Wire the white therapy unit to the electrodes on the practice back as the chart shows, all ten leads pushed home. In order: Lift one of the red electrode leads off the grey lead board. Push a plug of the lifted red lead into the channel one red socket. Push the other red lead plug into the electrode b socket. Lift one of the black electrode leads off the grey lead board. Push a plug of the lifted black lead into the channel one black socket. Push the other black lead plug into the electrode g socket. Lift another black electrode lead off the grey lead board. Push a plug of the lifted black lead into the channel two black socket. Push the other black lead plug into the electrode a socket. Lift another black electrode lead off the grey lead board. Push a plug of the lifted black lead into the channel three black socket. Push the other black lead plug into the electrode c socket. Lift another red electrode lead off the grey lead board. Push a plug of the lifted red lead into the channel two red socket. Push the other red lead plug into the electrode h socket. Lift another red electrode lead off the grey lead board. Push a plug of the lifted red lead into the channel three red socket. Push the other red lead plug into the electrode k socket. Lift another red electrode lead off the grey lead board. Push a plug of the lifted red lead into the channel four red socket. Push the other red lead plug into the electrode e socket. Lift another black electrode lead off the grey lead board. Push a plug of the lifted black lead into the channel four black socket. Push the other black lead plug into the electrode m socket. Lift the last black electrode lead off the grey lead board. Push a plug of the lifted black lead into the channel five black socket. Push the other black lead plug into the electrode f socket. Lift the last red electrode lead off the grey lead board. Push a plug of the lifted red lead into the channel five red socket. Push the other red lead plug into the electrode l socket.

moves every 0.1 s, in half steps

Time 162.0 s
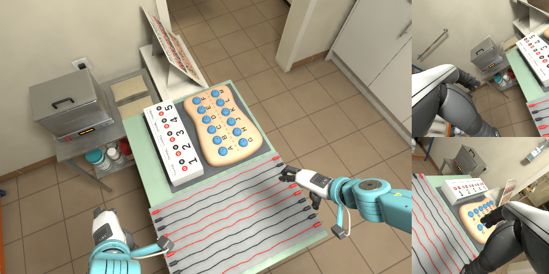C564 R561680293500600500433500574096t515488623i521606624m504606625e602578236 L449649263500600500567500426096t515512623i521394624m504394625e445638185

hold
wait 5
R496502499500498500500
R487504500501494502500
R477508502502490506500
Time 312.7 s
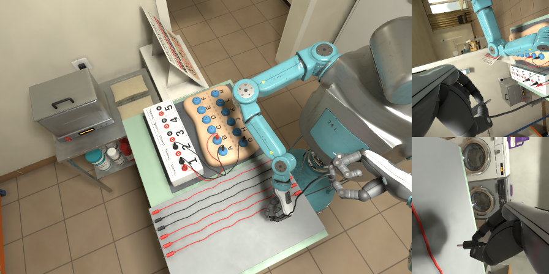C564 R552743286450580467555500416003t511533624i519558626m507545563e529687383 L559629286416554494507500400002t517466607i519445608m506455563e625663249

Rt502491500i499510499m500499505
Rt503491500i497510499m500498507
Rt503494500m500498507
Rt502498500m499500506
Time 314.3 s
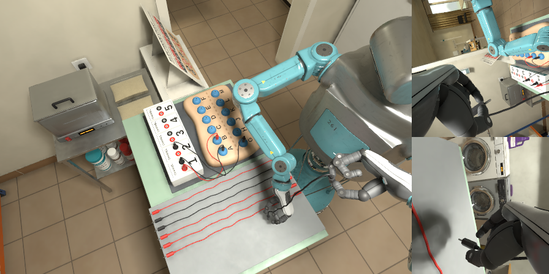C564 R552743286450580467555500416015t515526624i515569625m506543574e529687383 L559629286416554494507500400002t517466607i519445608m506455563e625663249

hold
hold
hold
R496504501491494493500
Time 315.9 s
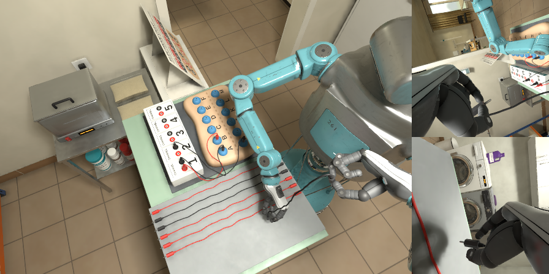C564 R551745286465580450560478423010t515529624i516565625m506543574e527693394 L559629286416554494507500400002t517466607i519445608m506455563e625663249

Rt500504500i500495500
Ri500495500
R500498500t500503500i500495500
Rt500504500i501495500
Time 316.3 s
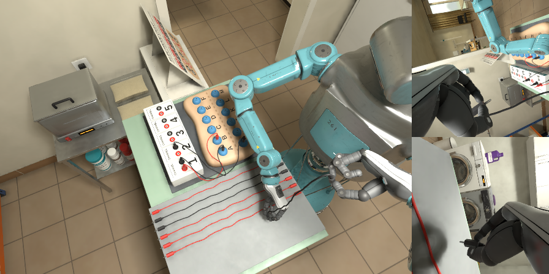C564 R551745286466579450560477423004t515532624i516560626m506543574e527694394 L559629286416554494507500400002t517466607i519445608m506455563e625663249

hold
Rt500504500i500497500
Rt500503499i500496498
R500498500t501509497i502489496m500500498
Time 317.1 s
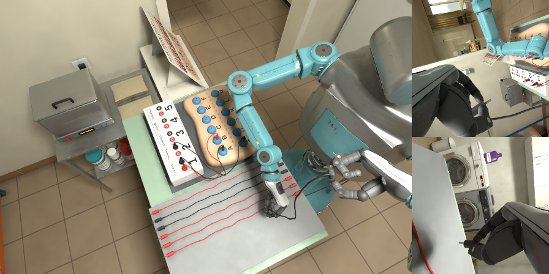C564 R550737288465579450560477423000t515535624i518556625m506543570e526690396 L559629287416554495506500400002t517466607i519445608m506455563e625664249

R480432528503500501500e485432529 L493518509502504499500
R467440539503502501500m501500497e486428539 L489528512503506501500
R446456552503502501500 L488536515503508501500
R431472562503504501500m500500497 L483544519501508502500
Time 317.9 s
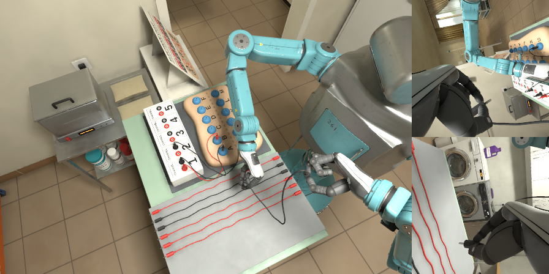C564 R526722311462580454558482421000t515535624i516556625m507544564e524663417 L553646294415552506494503400002t517466607i519445608m506455563e622678250

R457492536503502503500m500501498 L489528512502506499500
R454490537503504503500 L489528512500506500500
R444488545503504503500 L488534515501508502500
R436488554 L485542518503508501500e501532504
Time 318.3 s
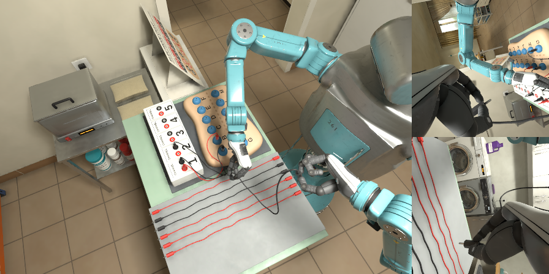C564 R515720320459580456556484419000t515535624i516556625m507545563e526657424 L550652297415551511489504401002t517466607i519445608m506455563e622683251

R429488565503502501500 L480548522503510501500
R422484567503504503500 L480550522503510501500
R420484568504504505500 L483554523503512501500
R418484569505504502500e511518538 L480554522503512501500
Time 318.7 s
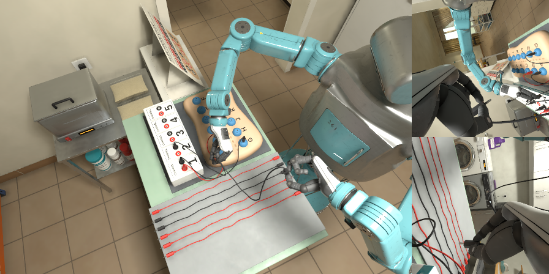C564 R498717334456580459554487417000t515535624i516556625m507545563e527668438 L546664302416550519481505402002t517466607i519445608m506455563e621691253

R416484569505504502500e510510530 L478554522503510501500
R416482569503504503500e511504526 L478554522503510501500
R419482571504504505500 L481552524501512504500
R419484571504504505500 L483554525501512502500
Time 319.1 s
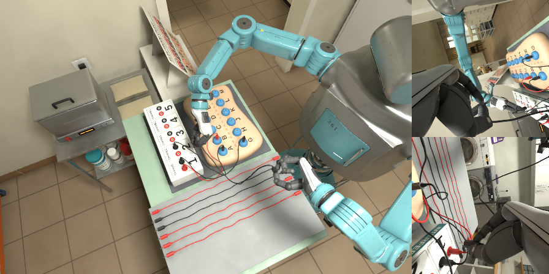C564 R481713350453580462553491415000t515535624i516556625m507545563e530670444 L542675308417549526473506404002t517466607i519445608m506455563e620699257

R418488569503504503500 L480556522503510501500
R417492567503506503500 L477554521503510501500
R421502565 L479554524503512501500
R427514563503502501500e490506478 L481552524503510501500
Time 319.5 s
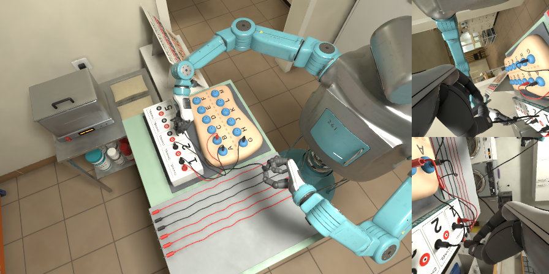C564 R464712364451580464550493414000t515535624i516556625m507545563e529672443 L538686313419547534465508407002t517466607i519445608m506455563e619706261

R437530556e491508475 L480550522503510501500
R449542543 L481550519501510502500
R467550528 L485544518501508502500
R482550515501502502500t504521492 L488534515501506502500
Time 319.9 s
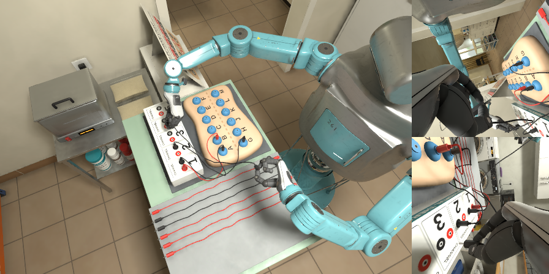C564 R454721372451580465551493414000t515535624i516556625m507545563e527676437 L534696317421546540459508409002t517466607i519445608m506455563e618711266

R494540506 L491524511501506502500
R499528503 L494516506e499498498
R500514500 L497508503e502494493
Le502496495
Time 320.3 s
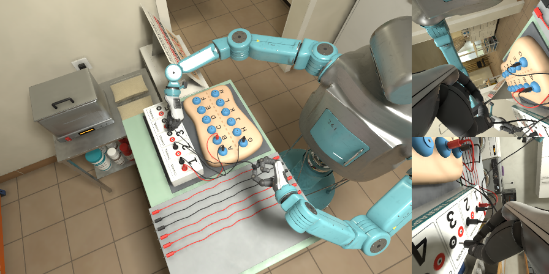C564 R454727373450580465550494414000t515535624i516556625m507545563e527679437 L533699319421545542457508410002t517466607i519445608m506455563e618712266

hold
hold
hold
R499510498
R499516498
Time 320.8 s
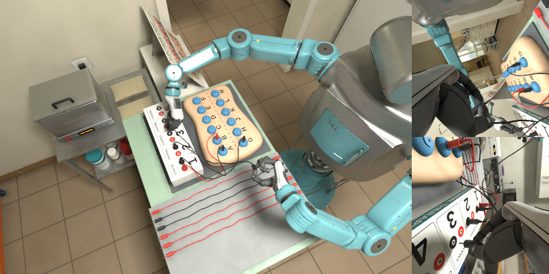C564 R454727373450580466550494414000t515535624i516556625m507545563e527679437 L533699319421545541457508410002t517466607i519445608m506455563e618712266

R499516498
R498510501
R500510500
R500508500
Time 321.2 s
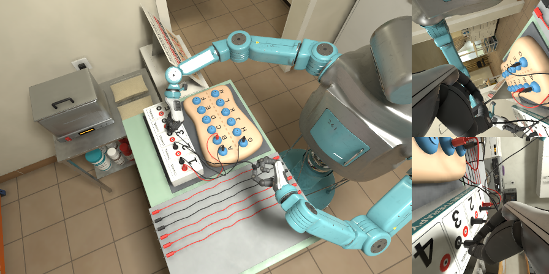C564 R454730373450580466550494414000t515535624i516556625m507545563e527680436 L533699319421545541457508410002t517466607i519445608m506455563e618712266

hold
R500502500
hold
hold
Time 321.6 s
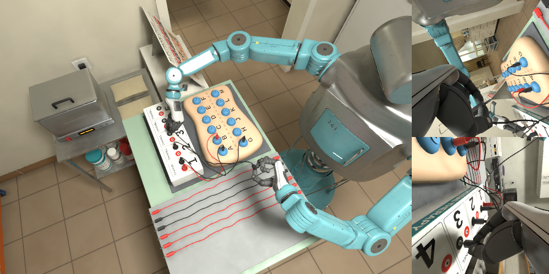C564 R454731373450580465550494414000t515535624i516556625m507545563e527681436 L533699319421545541457508410002t517466607i519445608m506455563e618712266

R500510500498500501500t505525489i504477489
R501516502497500503500t505530486i505473486e502520506
R499520503t506530486i505472486e503524503
R499522503i505471485
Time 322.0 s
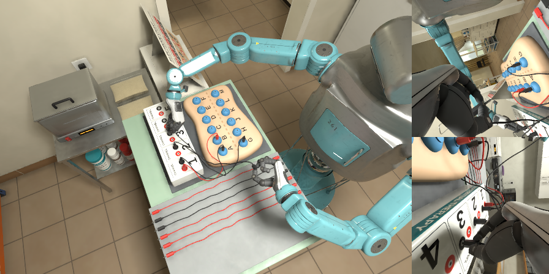C564 R454732373449578464550493414000t515536624i517556625m507545563e527683436 L533699319421545541457508410002t517466607i519445608m506455563e618712266

R499526503 Lt502488494
R497526503
R497522503
R499518503
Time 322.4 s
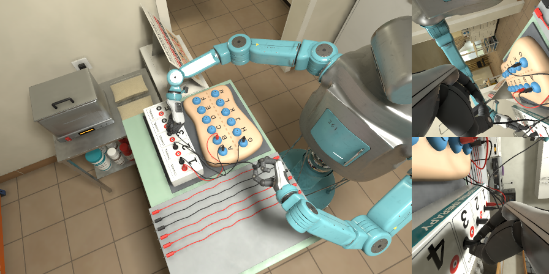C564 R454734373449578464550493414000t514536623i516557625m507545563e527685436 L533699319421545541457508410002t518467607i519445607m506455563e618712266

R498512501
R499506498
R499504498
hold
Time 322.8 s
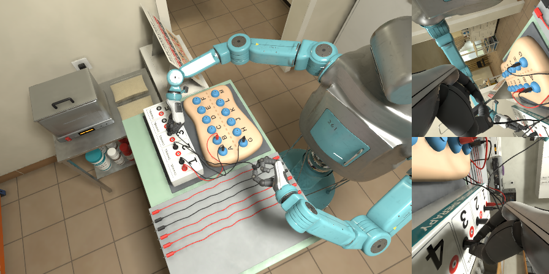C564 R454734373449578464550493414000t515536623i516556625m507545563e527684437 L533699319421545541457508410002t518467607i519445607m506455563e618712266

hold
Rt503516495i502485494
Rt499500500i500499500
Rt500499500i500501500
Rt500499500i500502500
Rt501499500i500502500
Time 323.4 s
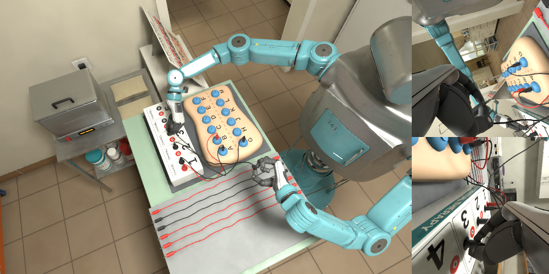C564 R454734373449578464550493414003t514534624i516559626m507545563e527684436 L533699319421545541457508410002t518467607i519445607m506455563e618712266

Rt501498500i500502500 L500500500
Rt501492500i500509500m500500503
Rt500491500i499508500m500499504
Rt500495500m500499508
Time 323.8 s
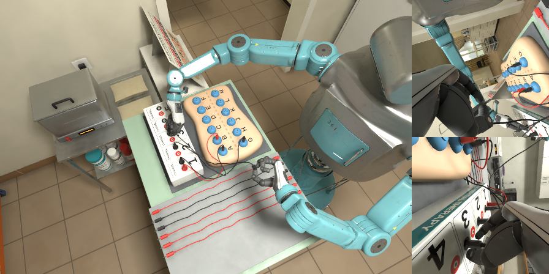C564 R454734373449578464550493414014t515526624i516566626m507544566e527684436 L533699319421545541457508410002t518467607i519445607m506455563e618712266

hold
R501496502
R503492501m499501503
R503480503m499500502
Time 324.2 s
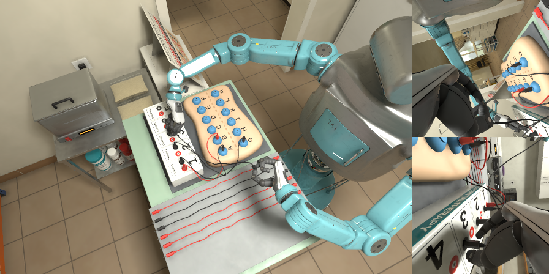C564 R454733373449578464550493414014t515526624i515568626m506544572e527684437 L533699319421545541457508410002t518467607i519445607m506455563e618712266

R506468504m500500502
R509450507m500500502
R511434509m500500502
R517422507
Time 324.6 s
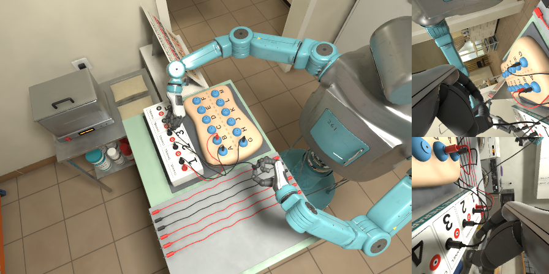C564 R456721375449578465550493414014t515526624i515568626m506543574e528680441 L533699319421545541457508410002t518467607i519445607m506455563e618712266

R523416500499502498500
R537420489501504496500e515462531
R553432471502508493500
R566444454503512490500
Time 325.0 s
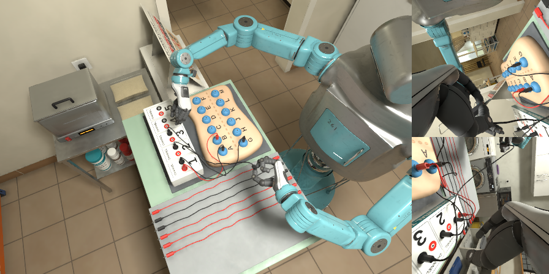C564 R465706371450580468546493411014t515526624i515568626m506543574e531673448 L533699319421545542457508410002t518467607i519445607m506455563e618712266

R578454443502514489500
R581456440502516487500
R584456437502516487500
R584458437502516487500e497470492
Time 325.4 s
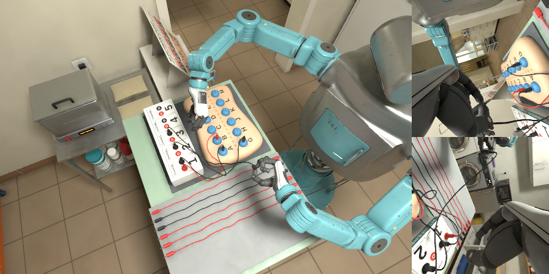C564 R483696358454585475534491406014t515526624i515568626m506543574e533668450 L533699319421545542457508410002t518467607i519445607m506455563e618712266

R584458437502516487500e498466482
R582458438502516487500e493460473
R582458438504516486500e490460465
R582456438504516486500
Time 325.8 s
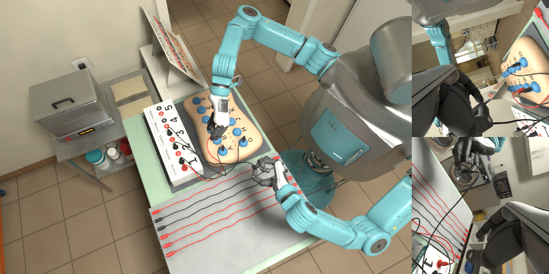C564 R500687345459589482522491403014t515526624i515568626m506543574e532660445 L533699319421545541457508410002t518467607i519445607m506455563e618712266

R583458440502516487500
R583458440502518487500
R582458438502518487500
R582458438502516487500e502442434 L500500500502500499500
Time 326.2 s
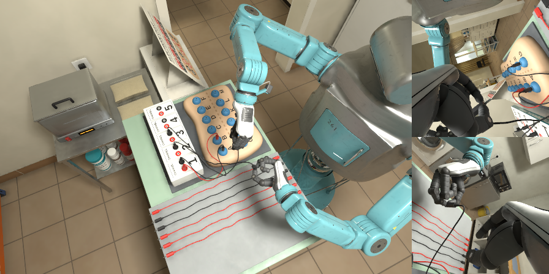C564 R518678332466593489509491401014t515526624i515568626m506543574e530651433 L533699319421545541457508410002t518467607i519445607m506455563e618712266

R582458438502516487500e508440432
R575466442502514489500e511448433
R563484451502512489500e511462439
R541508465501510491500
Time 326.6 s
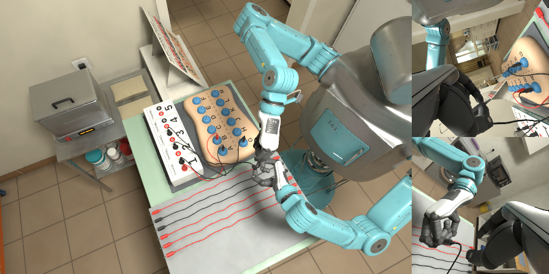C564 R533673321473596494498493400014t515526624i515568626m506543574e532639419 L533699319421545542457509410002t518467607i519445607m506455563e618712266

R516534480
R501546489
R494540496
R496524499
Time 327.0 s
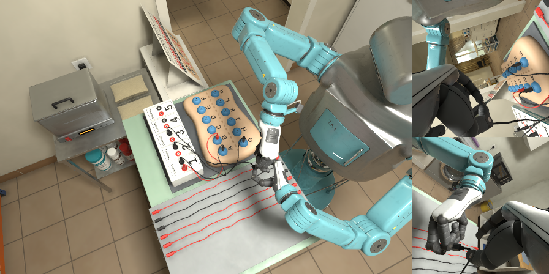C564 R534681318473596494496493400014t515526624i515568626m506543574e531641416 L533699319421545542457509410002t518467607i519445607m506455563e618712266

hold
hold
hold
R499514496505500502500
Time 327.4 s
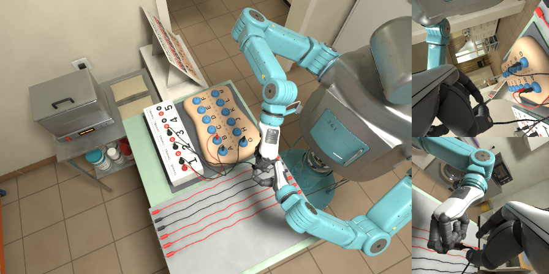C564 R534682319473596494496493400014t515526624i515568626m506543574e530642416 L533699319421545542457509410002t518467607i519445607m506455563e618712266

R499530492510498503500
R499540492510498503500
R496540495
R497536499e497506497
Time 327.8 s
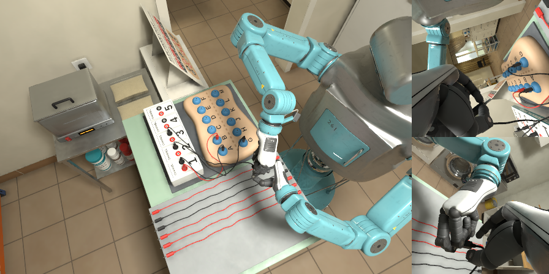C564 R533690317472596499497498400014t515526624i515568626m506543574e529644412 L533699319421545542457509410002t518467607i519445607m506455563e618712266

R498530501 Lt500487494i503512491
R500516500
hold
hold
Rt500502501i500496500
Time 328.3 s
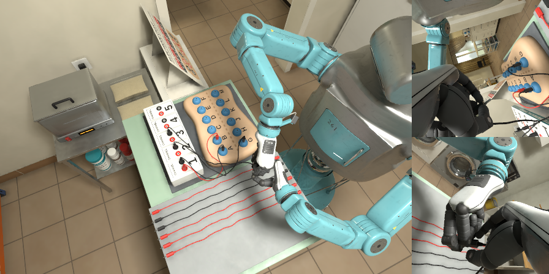C564 R533693317472596499497498400014t515526624i515568626m506543574e529644412 L533699319421545542457509410002t518466607i519445607m506455563e618712266

R502500499503498501500t500504501i500494500
Rt500504500i500494500
Rt500506500i501493500
Rt500506500i501493500
